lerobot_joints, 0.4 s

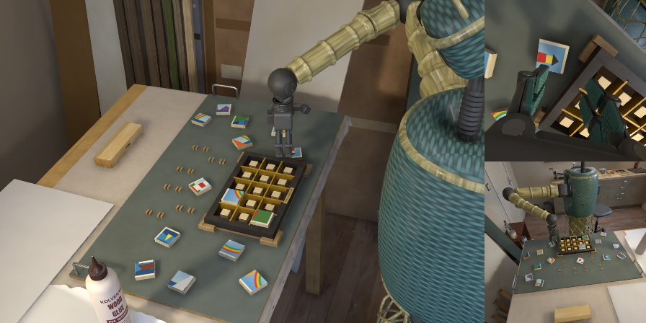R joints 119 70 53 128 -88 -76 -144, 559 -338 1003, 0 1 -100, -32 95 0, 60. Torso joints 717. Base. Camera 86 961 2073, 34 -70 -63, -92 -38 -8
{"j1.pos": 119.2, "j2.pos": 69.9, "j3.pos": 52.6, "j4.pos": 128.3, "j5.pos": -88.4, "j6.pos": -76.0, "j7.pos": -143.6, "grip.pos": 54, "t1.pos": 717.0, "forward.pos": 0.0, "left.pos": 0.0, "turn_left.pos": 0.0}

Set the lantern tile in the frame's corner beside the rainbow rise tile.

{"j1.pos": 120.4, "j2.pos": 75.7, "j3.pos": 50.0, "j4.pos": 128.9, "j5.pos": -90.8, "j6.pos": -77.4, "j7.pos": -151.0, "grip.pos": 54, "t1.pos": 715.0, "forward.pos": 0.0, "left.pos": 0.0, "turn_left.pos": 0.0}
